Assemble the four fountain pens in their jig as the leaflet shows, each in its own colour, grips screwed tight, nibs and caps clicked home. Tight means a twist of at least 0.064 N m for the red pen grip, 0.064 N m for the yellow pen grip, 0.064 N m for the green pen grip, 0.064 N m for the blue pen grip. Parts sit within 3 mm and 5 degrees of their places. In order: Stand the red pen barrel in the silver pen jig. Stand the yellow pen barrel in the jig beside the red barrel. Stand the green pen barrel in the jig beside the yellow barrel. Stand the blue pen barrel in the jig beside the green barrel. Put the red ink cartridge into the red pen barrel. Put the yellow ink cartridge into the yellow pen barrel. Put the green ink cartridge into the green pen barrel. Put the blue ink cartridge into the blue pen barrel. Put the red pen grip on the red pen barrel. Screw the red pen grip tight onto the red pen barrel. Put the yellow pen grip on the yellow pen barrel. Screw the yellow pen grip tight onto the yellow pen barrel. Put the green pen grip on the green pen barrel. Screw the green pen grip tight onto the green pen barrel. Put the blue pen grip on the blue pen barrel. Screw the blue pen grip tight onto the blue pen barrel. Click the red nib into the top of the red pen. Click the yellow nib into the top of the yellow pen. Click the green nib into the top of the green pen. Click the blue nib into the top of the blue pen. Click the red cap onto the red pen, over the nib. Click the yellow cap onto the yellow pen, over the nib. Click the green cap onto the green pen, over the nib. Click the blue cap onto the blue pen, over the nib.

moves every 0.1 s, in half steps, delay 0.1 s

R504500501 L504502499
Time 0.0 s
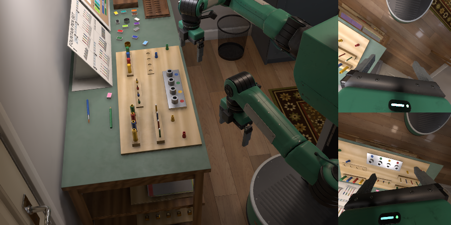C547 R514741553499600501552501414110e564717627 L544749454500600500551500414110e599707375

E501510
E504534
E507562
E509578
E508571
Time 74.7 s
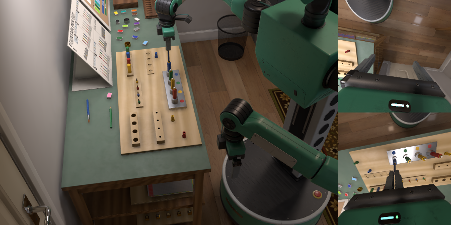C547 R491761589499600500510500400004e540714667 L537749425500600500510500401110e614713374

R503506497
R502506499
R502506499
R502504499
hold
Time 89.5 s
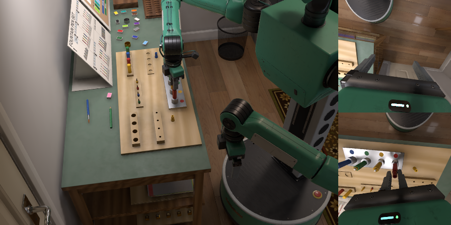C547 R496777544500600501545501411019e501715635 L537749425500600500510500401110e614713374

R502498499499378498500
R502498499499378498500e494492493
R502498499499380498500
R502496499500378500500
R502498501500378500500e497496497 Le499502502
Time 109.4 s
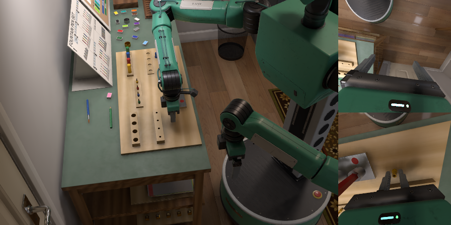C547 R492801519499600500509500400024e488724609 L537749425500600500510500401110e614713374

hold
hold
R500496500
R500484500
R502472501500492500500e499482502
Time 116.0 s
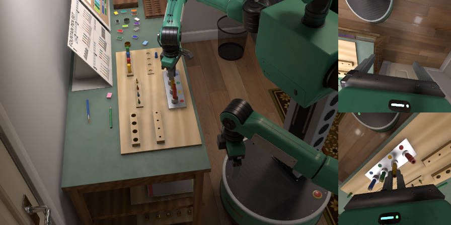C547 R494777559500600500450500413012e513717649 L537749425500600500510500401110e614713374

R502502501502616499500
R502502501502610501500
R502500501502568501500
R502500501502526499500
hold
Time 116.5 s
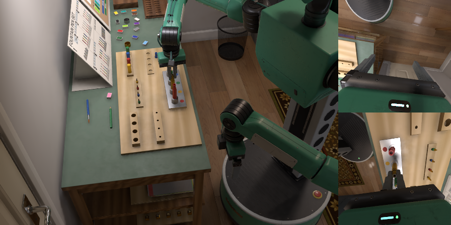C547 R494777559500600500401500487012e513718649 L537749425500600500510500401110e614713374

hold
R502500501500498500510
R502500501500498500507
R502500499
hold
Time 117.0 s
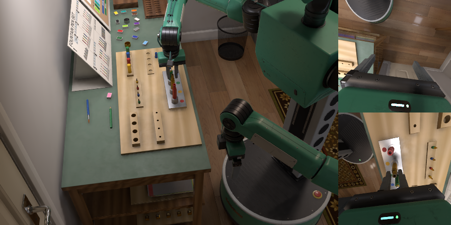C547 R494777559500600500401500489019e514718649 L537749425500600500510500401110e614713374

R502498499500492500500
R502498499500452500500
R502498501500408500500
R502498499500384500500
R502496499500380500500
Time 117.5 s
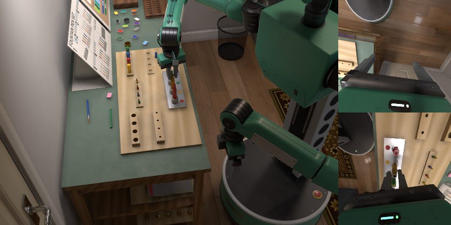C547 R494777559500600501410501457019e513718649 L537749425500600500510500401110e614713374

R502496499499380498500
R502498501499378498500
R502498499499380498500e495496497
R502498499498380499500
R502498499498380499500
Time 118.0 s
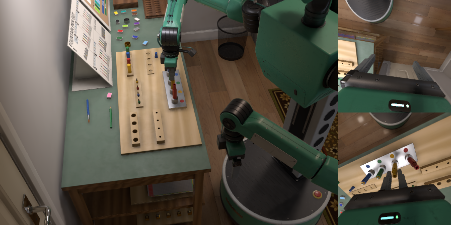C547 R494777559501600501498501400019e513718649 L537749425500600500510500401110e614713374

R504498501500380500500
R502498499500380500500
R502498499500380500500
R502498499499380498500
R502498501499378498500e496492499
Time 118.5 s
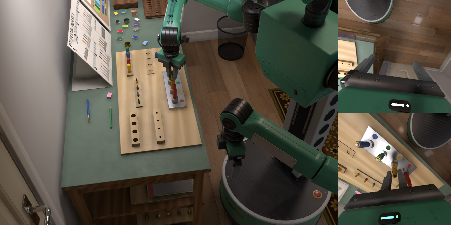C547 R494777559500600501588500452019e513718649 L537749425500600500510500401110e614713374

R502498501498378499500
R502496499498380501500
R504496499500380500500
R502498499500378500500
R502498499499380498500
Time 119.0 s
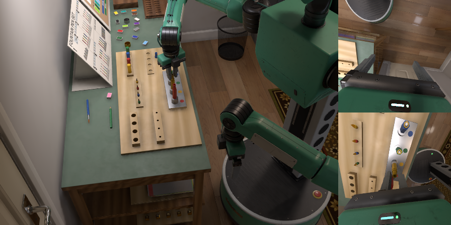C547 R494777559500600501582499557019e513718649 L537749425500600500510500401110e614713374

R502498499498380499500
R502498499498378499500
R502498501498388501482
R502498501500428500500
R502498499500472500500
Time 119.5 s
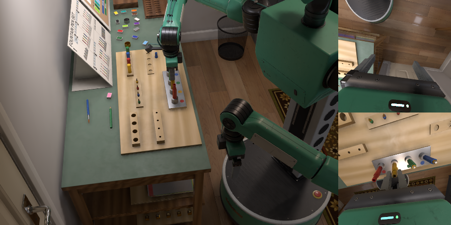C547 R494777559501600501488500599019e513718649 L537749425500600500510500401110e614713374

hold
R502498499500508500500
R502498501501550502500
R502498501501594502500e497494497
R502498499501616502500
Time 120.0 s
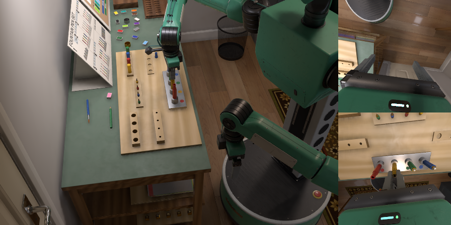C547 R494777559501600501490499599012e513718649 L537749425500600500510500401110e614713374

R502498499502620501500
R502498499502622501500
R502498501501620502500
R502498501501622502500
R502498501502620501500
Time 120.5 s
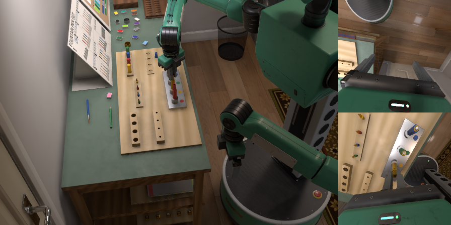C547 R494777559501600500583499556012e514718649 L537749425500600500510500401110e614713374

R502498499502622501500
R502498499502620501500e493494496
R502498501502620499500
R502498501502620499500
R502498501502620501500
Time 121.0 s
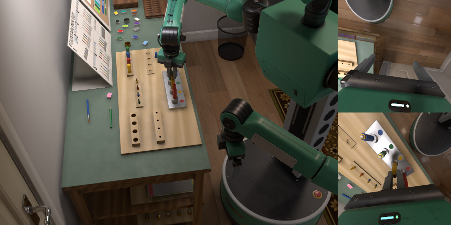C547 R494777558500600500587500451012e513718649 L537749425500600500510500401110e614713374

R502498501502620501500
R502498501502620501500
R502498501501620502500
R502498499501620502500
R502498499502620501500
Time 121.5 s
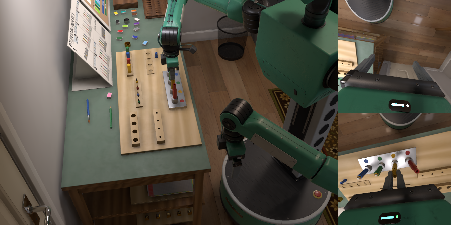C547 R494777559500600500496500400012e514718649 L537749425500600500510500401110e614713374

R502498499502620499500e495498497
R502498501501620502500
R502498501501622502500
R502498501502614501500
R502498501502572499500
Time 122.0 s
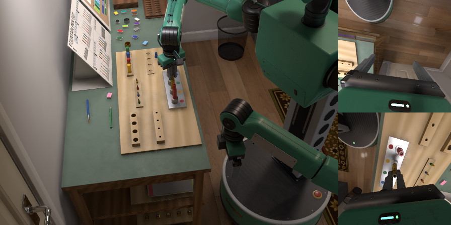C547 R494777558500600500409500458012e514718649 L537749425500600500510500401110e614713374

hold
hold
hold
R502498501502500499510
R502498501502500499507
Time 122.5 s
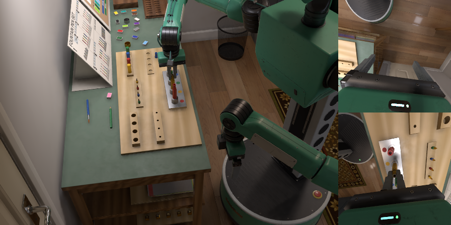C547 R494777559500600500401500489012e514719649 L537749425500600500510500401110e614713374

hold
hold
R502498499500474500500
R502498499500428500500
R502498499498392501500e497496497
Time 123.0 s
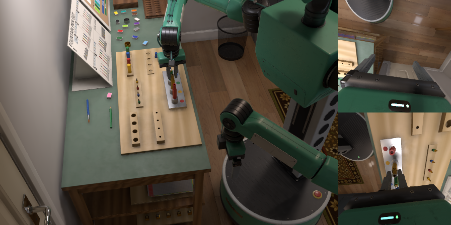C547 R494777559501600501403501475019e513719649 L537749425500600500510500401110e614713374

R502498499498382499500
R502498499499380498500
R502498499500378500500
R502498499500378500500
R502498501499380498500
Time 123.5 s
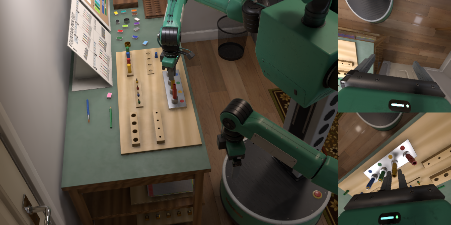C547 R494777559500600501477501403019e513718649 L537749425500600500510500401110e614713374

R504498501499380498500e498498501
R502498499498380499500
R502498499498380501500
R502498499500380500500
R502498499500378500500
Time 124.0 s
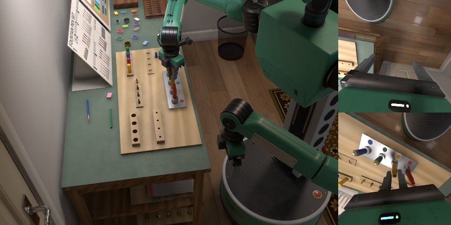C547 R494777559500600500576500435019e514718649 L537749425500600500510500401110e614713374

R502498499499380498500e496496499
R502498501499380498500
R502498499500380500500
R504498499500378500500
R502498499498378499500
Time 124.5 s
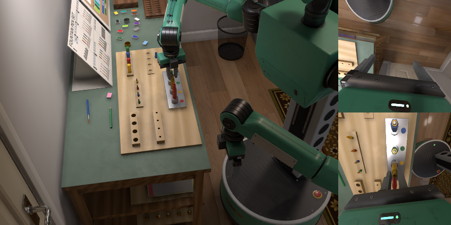C547 R494777559500600501592499538019e513718649 L537749425500600500510500401110e614713374

R502498501498380499500
R502498501500380500500e498498501
R502498499500380500500
R502498499499380498500
R502498499498406499482
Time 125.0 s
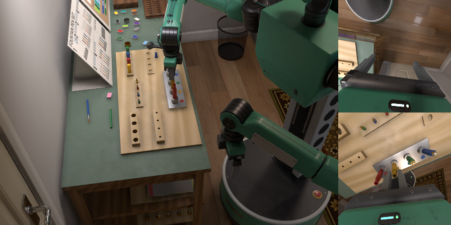C547 R494777559501600501507499600019e513718648 L537749425500600500510500401110e614713374

R502498499498454501500
hold
hold
R502498499500526500500
R502498501501574502500
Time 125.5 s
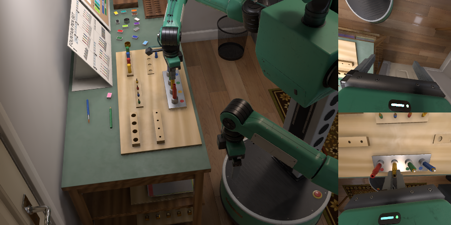C547 R494777559500600500478500598011e513718649 L537749425500600500510500401110e614713374

R502498501502608501500e496496499
R502498499502618501500
R502498499502618501500
R502498501502620501500
R502498501502620501500
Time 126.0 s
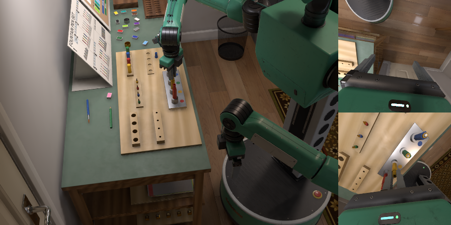C547 R494777558500600501569499573011e513718649 L537749425500600500510500401110e614713374

R502498501502622501500
R502498501502622501500
R502498501502622501500e496496499
R502498501502620501500
R502498499502622501500
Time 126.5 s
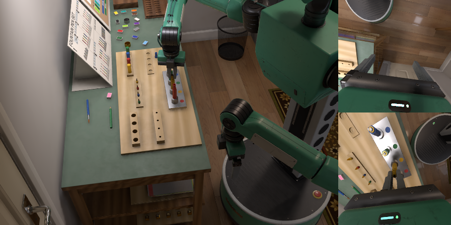C547 R494777559500600501596500471011e513718649 L537749425500600500510500401110e614713374

R502500499501620502500
R502500501501620502500
R502498501500620500500
R502498501502620499500
R502498501502620501500e495498495
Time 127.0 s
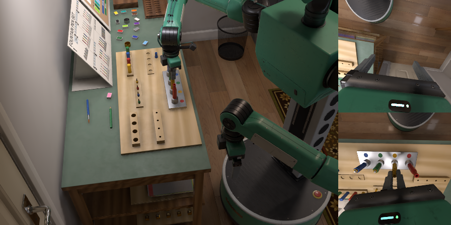C547 R494777559500600500518500402011e514718649 L537749425500600500510500401110e614713374

R502498499502620501500
R502498499502622501500
R502498501502622501500
R502498501501620502500
R502498501501620502500
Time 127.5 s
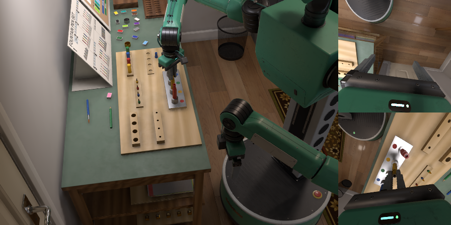C547 R494777558500600501420501440011e513719648 L537749425500600500510500401110e614713374

R502498501502594501500e495498497
R502498501502546499500
hold
hold
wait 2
R502498501500500500510
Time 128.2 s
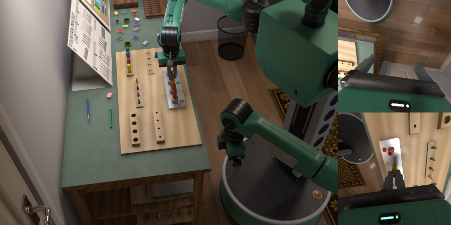C547 R494777559501600500401501489011e514718649 L537749425500600500510500401110e614713374

R502498501500500500507
hold
hold
R501498498502474499500
R502498499500428500500
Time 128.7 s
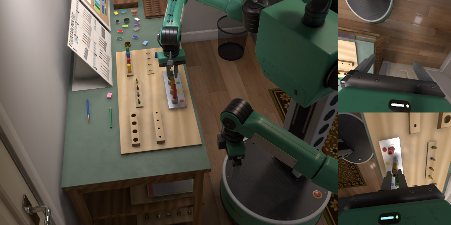C547 R494777559501600500401501489018e514718649 L537749425500600500510500401110e614713374

R502498499500392500500
R502498501498382501500
R502498499498380499500
R502498499499380498500e496496499
R502498499500380500500
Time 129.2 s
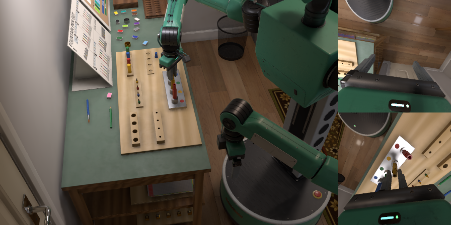C547 R494777559500600500446500416018e514719649 L537749425500600500510500401110e614713374

R502498499500380500500
R502498501499380498500
R502498499499380498500
R502498499498378501500
R502498499498378501500
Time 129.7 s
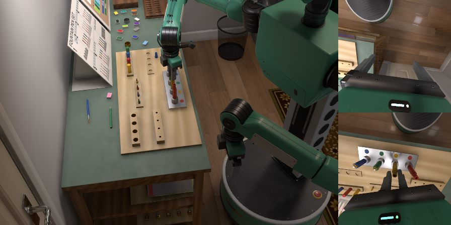C547 R494777559501600501550500414018e513718649 L537749425500600500510500401110e614713374

R502498501500380500500e495492497
R502498499499380498500
R502498499499380498500
R504498499500378500500
R504498501500380500500
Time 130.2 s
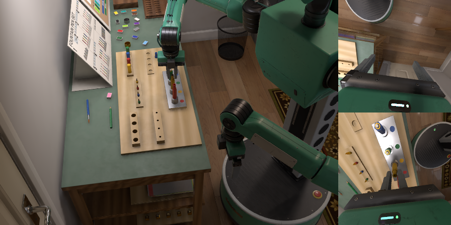C547 R494777559501600501600499506018e513718649 L537749425500600500510500401110e614713374

R502498501500380500500
R502498499498380499500
R502498499498380499500
R502498499500380500500
R502498499500380500500
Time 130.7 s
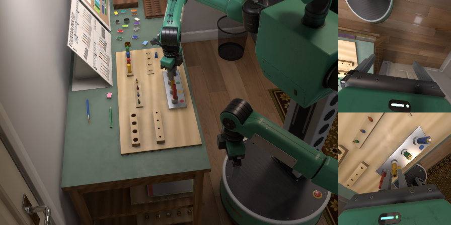C547 R494777559501600500540499592018e513718649 L537749425500600500510500401110e614713374

R502498499500406500482e495494495
R502498501500452500500
hold
hold
R502498499500528500500
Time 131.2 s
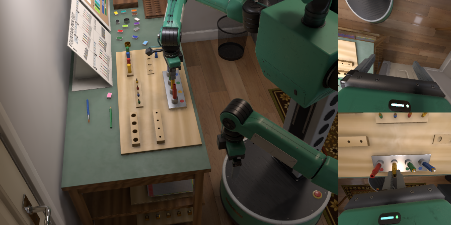C547 R494777559500600501475499597011e513717648 L537749425500600500510500401110e614713374

R502498499500574500500
R502498499501608502500
R502498499501620502500
R502498499501620502500
R502498499501620502500
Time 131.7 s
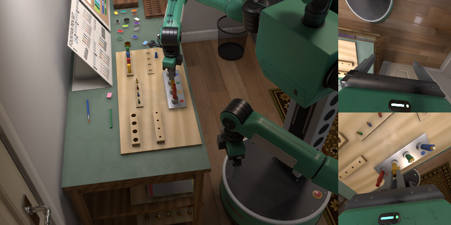C547 R494777559500600501542499591011e513718649 L537749425500600500510500401110e614713374

R502498501502620501500
R502498501502620501500e495496495
R502498501502620501500
R502498501502622501500
R502498501502620501500
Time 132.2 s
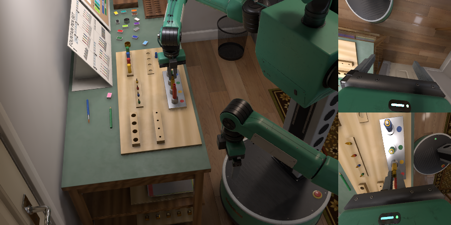C547 R494777558500600500600500504011e513718649 L537749425500600500510500401110e614713374

R502498501502620501500
R502498499500620500500
R502498499500620500500
R502498499502620501500
R502498499502620501500e495498497
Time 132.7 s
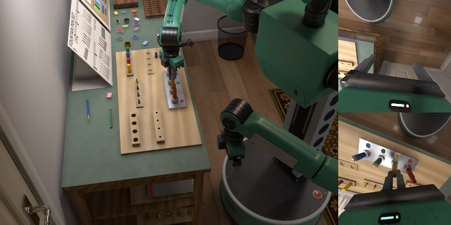C547 R494777559501600500549500413011e514718649 L537749425500600500510500401110e614713374

R502498501502620501500
R502498501501622502500
R502498501501622502500
R502498501502622501500
R502498501502622501500
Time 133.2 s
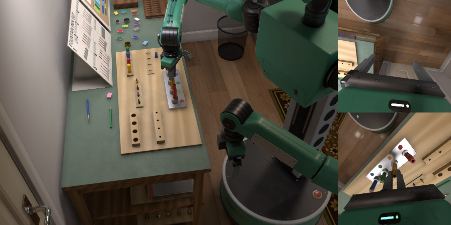C547 R494777559500600500444500417012e514718649 L537749425500600500510500401110e614713374

R502498499501622502500e495494497
R502498501500596500500
R504498499500548500500
hold
hold
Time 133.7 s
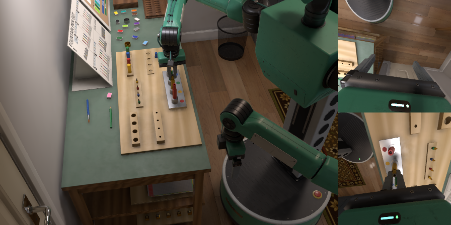C547 R494777559500600501401500488012e514718649 L537749425500600500510500401110e614713374

hold
R502498499500486500500
R502498499500476500500
R502498499500482500500
R502498499500492500513
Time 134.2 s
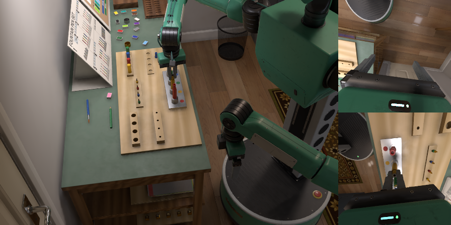C547 R494777559500600501402500479011e513718649 L537749425500600500510500401110e614713374

hold
hold
hold
R502496501
R502476501
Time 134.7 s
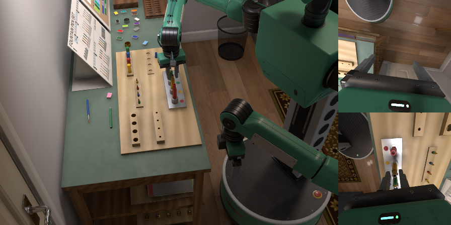C547 R494777559500600501403500477024e513718649 L537749425500600500510500401110e614713374

R502452501500498500500
R503428503500484500500
R502418516500470500500
R498436552500462500500
R496468588500460500500
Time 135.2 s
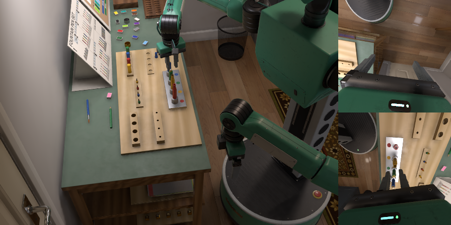C547 R494762561500600500407500463024e515716650 L537749425500600500510500401110e614713374

R495492607500460500500
R496502609500462500500
R495508607502462499500
R495512605502460499500
R495514605500460500500e592488536
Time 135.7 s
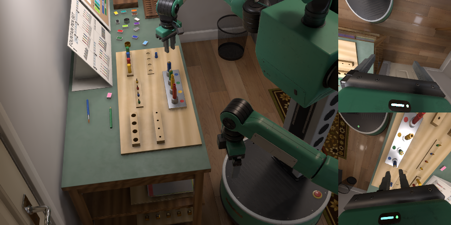C547 R492761589500600501426500433024e539711666 L537749425500600500510500401110e614713374

R495516607500462500500e585494528
R496524603500462500500e577494522
R496536601500460500500e572490519
R495544597501460502500e560490512
R495546597501460502500e552488508
